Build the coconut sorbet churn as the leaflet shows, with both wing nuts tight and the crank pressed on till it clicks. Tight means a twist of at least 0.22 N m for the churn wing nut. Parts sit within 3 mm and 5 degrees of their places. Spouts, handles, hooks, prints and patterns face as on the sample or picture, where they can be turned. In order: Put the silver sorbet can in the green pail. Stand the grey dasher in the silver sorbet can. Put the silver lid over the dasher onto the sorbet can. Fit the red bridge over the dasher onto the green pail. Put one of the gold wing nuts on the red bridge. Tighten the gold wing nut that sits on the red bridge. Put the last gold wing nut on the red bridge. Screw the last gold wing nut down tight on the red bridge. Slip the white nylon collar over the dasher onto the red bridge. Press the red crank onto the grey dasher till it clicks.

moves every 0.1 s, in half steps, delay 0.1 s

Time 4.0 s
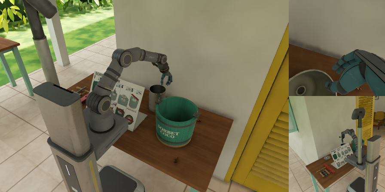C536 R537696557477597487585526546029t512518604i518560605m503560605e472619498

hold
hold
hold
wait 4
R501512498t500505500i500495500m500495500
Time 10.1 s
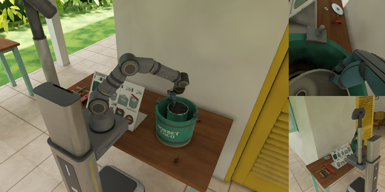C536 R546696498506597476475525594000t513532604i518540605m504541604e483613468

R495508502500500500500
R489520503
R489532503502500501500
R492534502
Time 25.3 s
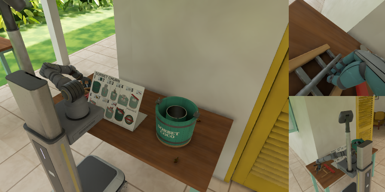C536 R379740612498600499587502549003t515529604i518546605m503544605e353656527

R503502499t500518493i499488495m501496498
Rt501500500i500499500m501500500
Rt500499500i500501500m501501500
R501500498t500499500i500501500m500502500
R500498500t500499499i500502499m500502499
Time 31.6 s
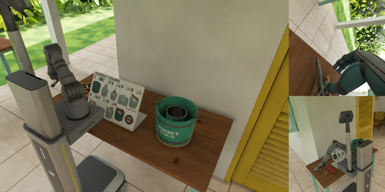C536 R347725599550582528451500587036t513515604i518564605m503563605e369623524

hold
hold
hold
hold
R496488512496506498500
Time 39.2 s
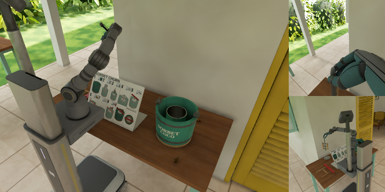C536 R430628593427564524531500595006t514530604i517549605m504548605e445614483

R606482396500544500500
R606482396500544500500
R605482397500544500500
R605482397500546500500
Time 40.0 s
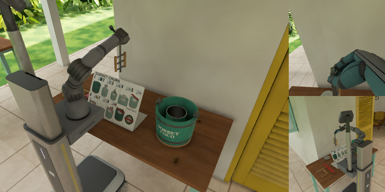C536 R464623561448564556573500568005t514530604i518549605m504548604e429613453

R601482400500546500500
R601484400500546500500
R601484400500546500500
R603484401500546500500
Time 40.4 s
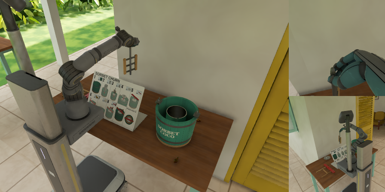C536 R481620545464564568588500547005t514530604i518549605m504549604e422613448

R603482401500546500500
R602482403500546500500
R602482403500544500500
R599482404500544500500
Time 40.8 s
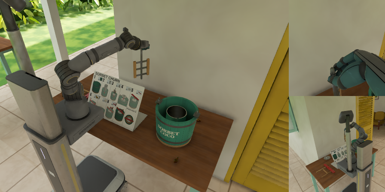C536 R499617529483564575597500523005t514530604i518549605m504549604e417612447

R602482403500542500500
R602484403498542499500
R602486403498540499500
R601490404498540499500
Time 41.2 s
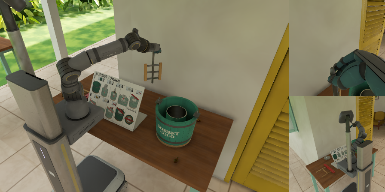C536 R516615512500564577600500499005t514531604i518549605m504549604e418610450

R601498404500540500500
R600512406500538500500
R598530410500536500500
R592554418498534499500e542522498
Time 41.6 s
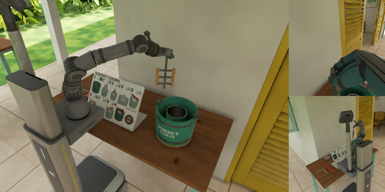C536 R533615497516564575598501478005t514531604i518549605m504549604e424610453

R583576426498534499500
R565600442498532499500
R547612459500528500500
R527612476500524500500
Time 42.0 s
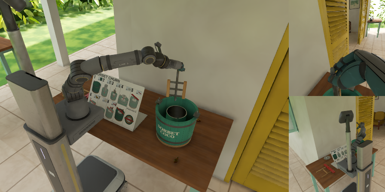C536 R546628484530565570592500460005t513531604i518549605m504549604e430614453

R513600489500520500500
R505578496
R500554500
R499530502
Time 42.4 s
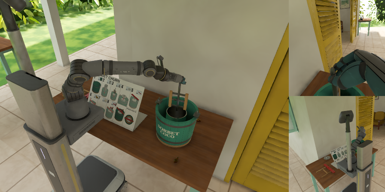C536 R549643482537565567587500451005t513531604i518549605m504549604e430613453

R499514502
hold
hold
hold
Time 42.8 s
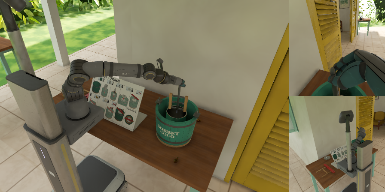C536 R549646482537565567587500451005t513531604i518549605m504549604e430613453

hold
hold
hold
R498496504
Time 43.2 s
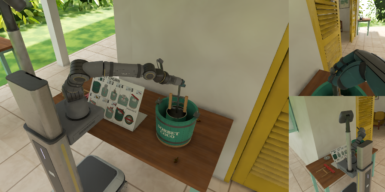C536 R549646482537565567587501451005t513531604i518549605m504549604e430613453

hold
hold
R499498502
hold
hold
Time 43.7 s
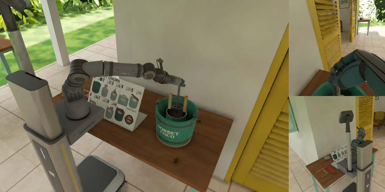C536 R549646482537565567587501451005t513531604i518549605m504549604e430613453

R499498502501502498500
R499498502501506498500
R498498504500510500500
R497498505498514499500
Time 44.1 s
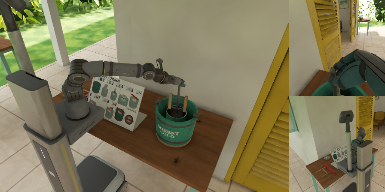C536 R548646482538564566587500450005t513531604i518549605m504549604e429613453

R497500505498518499500
R495498504500520500500
R495498504500520500500
R496498503500518500500
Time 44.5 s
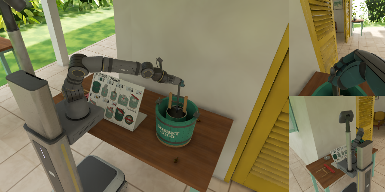C536 R548647482544565563582500443005t513531604i518549605m504549604e428609459

R496498503500514500500
R498498504500510500500
R499498502500506500500
R499498502
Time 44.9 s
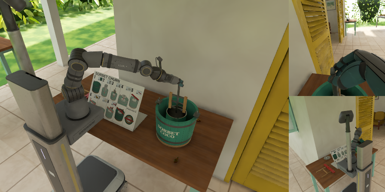C536 R548647482549564559576500436005t513531604i518549605m504549604e426606465

hold
hold
hold
R500500500
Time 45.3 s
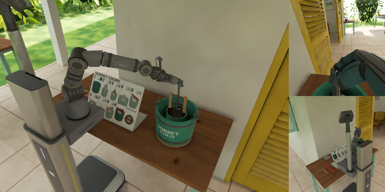C536 R548647482550564558576500435005t513531604i518549605m504549604e426605466

R500502500
R500504500
R500506500500502500500
hold
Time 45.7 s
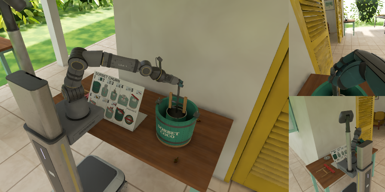C536 R548647482550564558576500435005t513531604i518549605m504549604e426605466

R499504502
hold
R499504502
R502504501
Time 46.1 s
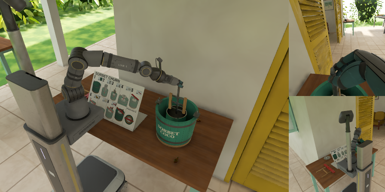C536 R548648482550564558575500434005t513531604i518549605m504549604e426605467

R502508501
R500510500
hold
R499504502
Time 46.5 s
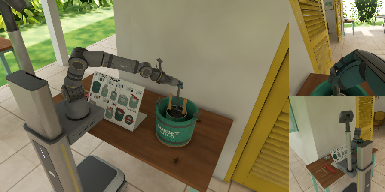C536 R548649482550564558575500434005t513531604i518549605m504549604e427606467

hold
Rt504511496m500498500
hold
hold
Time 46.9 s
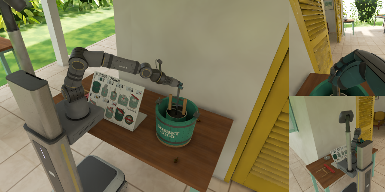C536 R548650482550564558575500434006t514531604i518549605m504549604e427606467

R499510502
R500524500
R500538500
R500546500
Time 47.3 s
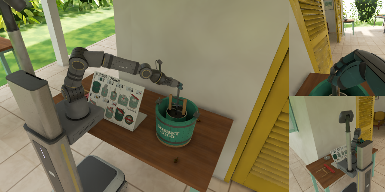C536 R548652482550564557575500434005t514530604i518549605m503549605e427606467

R498558499
R498570499
R498578499
R499582497
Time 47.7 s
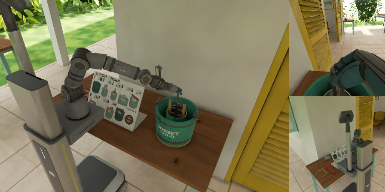C536 R548661482550564558575500434005t514530604i518549605m503549605e429607467

R497584496500498500500
R497582496
R496574498
R498562499
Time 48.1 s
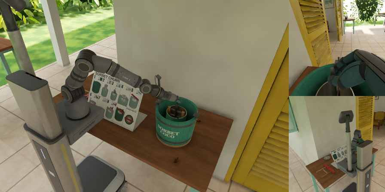C536 R548674481550564558576500435005t514530604i518549605m503549605e434609468

R503546504
R505530507
R509518509
R508512511t502511496
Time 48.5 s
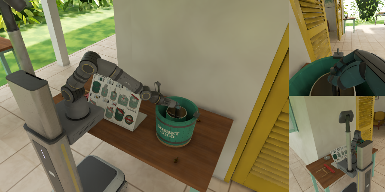C536 R548683482550564558576500435005t515530604i518549605m503549605e439612469

R506506510
hold
R501500503
hold
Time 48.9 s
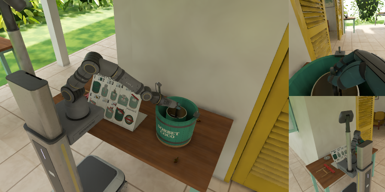C536 R549685483550564558576500435005t514530604i518549605m503549605e440612470

hold
Rt501506498i499496498
R501498503t499500500i500499500m500499500
Rt500499500i500501500m500501500
Rt500499500i500502500m500502500
R502496501t500498500i500502500m500503500
R500490500t500498500i500503500m500504500
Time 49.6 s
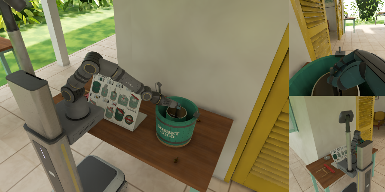C536 R549685483550564558576500435009t514528604i518551605m503550605e440612470

R500472500t500491500i500508500m500509500
R499452506t499486500i500513500m500514500
R493434535496494503500t499482500i500517500m500517500
R483426570493488505500t499486500i500514500m500514500
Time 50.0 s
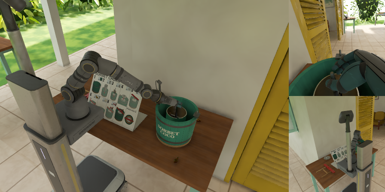C536 R549680483550564558576500435030t513518604i518561605m503561605e439611470

R473448610489482508500
R465476638488478509500t500496500
R461504654485476510500
R460520660483472511500
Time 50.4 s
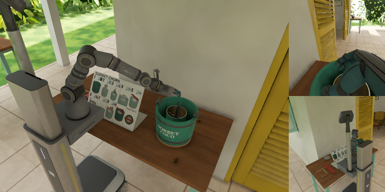C536 R545673500541570559582500443052t513507604i518572605m503572605e434607476

R457528661481470510500
R456532658481468510500
R450536657478468511500e503508563
R445538654476466510500
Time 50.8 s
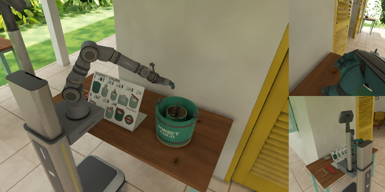C536 R537677526527578557590500457053t513507604i518572605m503572605e433606489

R437538652475466509500
R429538648476464507500
R421538644476464507500
R414538640475462505500
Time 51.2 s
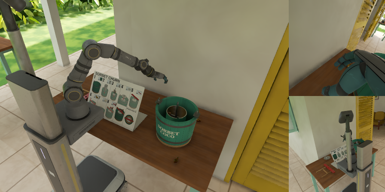C536 R526684550513586549597500475053t513507604i518572605m503572605e433608499

R408538634475462505500
R400538630474462502500
R393540624474464502500
R387538618473464499500
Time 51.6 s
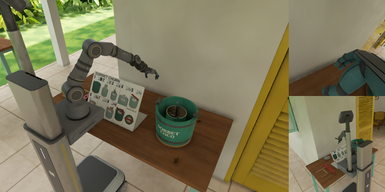C536 R511690572502593538600500496053t513507604i518572605m503572605e432610508

R380538613473464499500
R377538607474464497500e478518549
R373540602477466497500
R370542598478466495500
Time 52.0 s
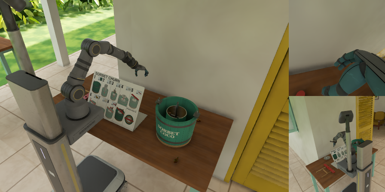C536 R491697590496597523599500516053t513507604i518572605m503572605e428612517

R369546596478468495500
R371554592479470493500
R376568588480472494500
R384582581483474493500
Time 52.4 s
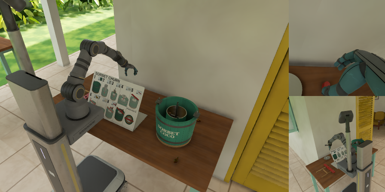C536 R470705605497599510594500533053t513507604i518572605m503572605e423617526

R404598564485476494500
R429606548488480493500
R458594527493486496500
R479574514496492498500e497548530
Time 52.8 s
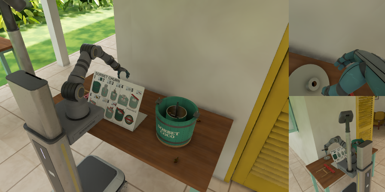C536 R455721615500600501589500545053t513507604i518572605m503572605e418627537

R493544505
hold
hold
hold
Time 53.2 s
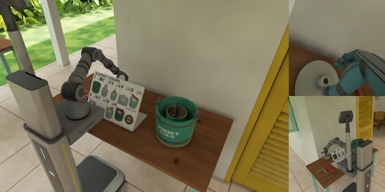C536 R453728616500600500588500548053t513507604i518572605m503572605e417633541

hold
hold
hold
R504498497
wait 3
R501500498
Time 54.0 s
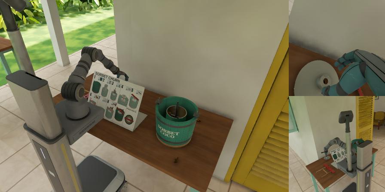C536 R454728616500600500588500548053t513507604i518572605m503572605e417633541

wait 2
R500512496t500506500i500495500m500495500
R501526494
R502540492t500506500i500495500
R501548494t500505500i500495500m500496500
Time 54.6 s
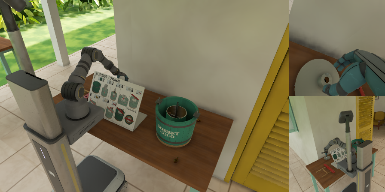C536 R454731615500600500588500548044t513511604i518568605m503568605e417634541

R502544496t500504500i500495500m500496500
R501534498t500504500i500495500m500496500
R500520500t500504500i500495500m500496500
R500508500t500504500i500495500m500496500
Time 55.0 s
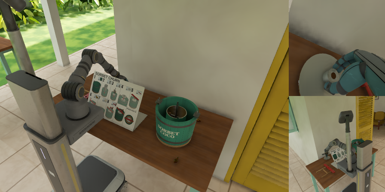C536 R454738615500600500588500548034t513516604i518562605m503564605e416638543

Rt500504500i500495500m500496500
Rt500504500i500495500m500496500
Rt500504500i499500500m500496501
Rt500499500m500496501
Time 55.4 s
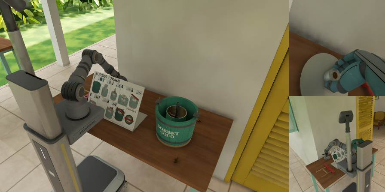C536 R454738615500600500588500548027t513519605i518558606m503559605e416639544

Rt500501500i500498500m500501500
Rt500508499i500493499m500499499
Rt501516496i500489497m500497498
Rt501518495i499488497m500495498
hold
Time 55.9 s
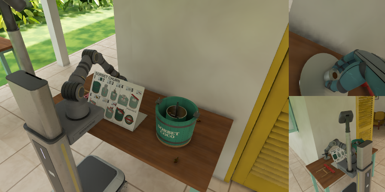C536 R454738615500600500588500548025t513520605i518557606m503558605e416639544

Ri499487497m500495499
R501488498t502517495i500486496
R501468498
R504434497500504500500
R505398496500506500500t502518495
